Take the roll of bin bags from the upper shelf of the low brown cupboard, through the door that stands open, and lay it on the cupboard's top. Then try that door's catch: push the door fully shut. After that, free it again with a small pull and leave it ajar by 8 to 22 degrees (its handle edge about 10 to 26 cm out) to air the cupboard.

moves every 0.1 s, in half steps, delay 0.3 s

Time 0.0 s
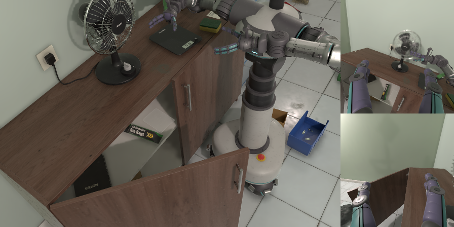C549 R474671511463507407407497537083t500450596i508549597m492549597e511696594 L523655463406507534533485593083t500550596i508451597m492451597e614651424

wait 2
R503500495499496498500
R504500486501492496500
R508500477500486492500
R510500470499482488500
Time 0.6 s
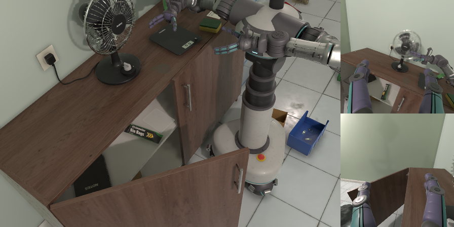C549 R474671511463507407407497537083t500450596i508549597m492549597e511696594 L523655463406507534533485593083t500550596i508451597m492451597e614651424

R513500465499478484500e472464491
R515500458500476479500e467454487
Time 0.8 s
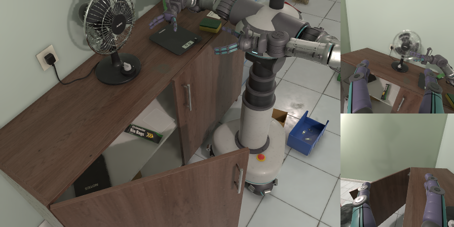C549 R475671510466508406406498534083t500450596i508549597m492549597e510695593 L523655463406507534533485593083t500550596i508451597m492451597e614651424

R515500450501476475500e461452480
R512502447500476471500e459446472
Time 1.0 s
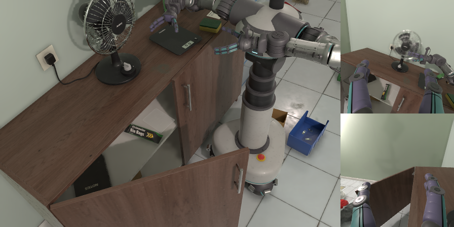C549 R476671506473509404404503527083t500450596i508549597m492549597e507693592 L523655463406507534533485593083t500550596i508451597m492451597e614651424

R506504442501480466500
R502508437501486462500
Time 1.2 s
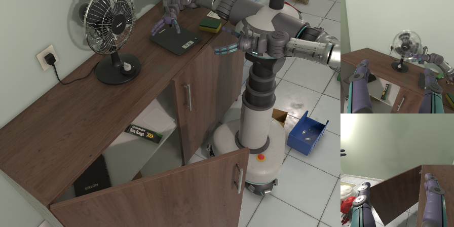C549 R477671502482510402402510519083t500450596i508549597m492549597e504688591 L523655463406507534533484593083t500550596i508451597m492451597e614651424

R495514433505492459500
R488520429509498460500e461436438
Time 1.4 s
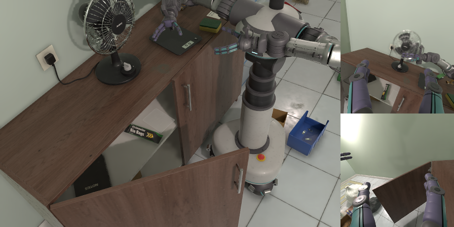C549 R479671496493512401403521510083t500450596i508549597m492549597e499682589 L523655463406507534533484593083t500550596i508451597m492451597e614651424

R481530426512508461500e465436431
R471540427517518464500e473434420
